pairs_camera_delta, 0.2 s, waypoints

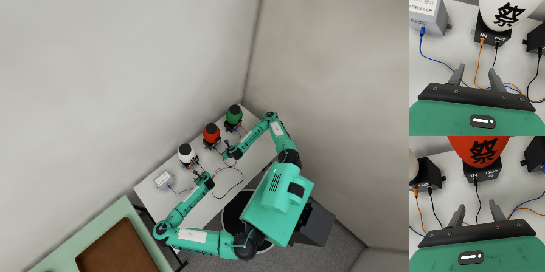R 150 123 1393, -31 3 95, 75 -61 26, 58. L -42 301 1313, -31 2 95, 75 -61 26, 58. Base. Camera 2202, -7 -47 -88

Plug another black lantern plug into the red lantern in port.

done
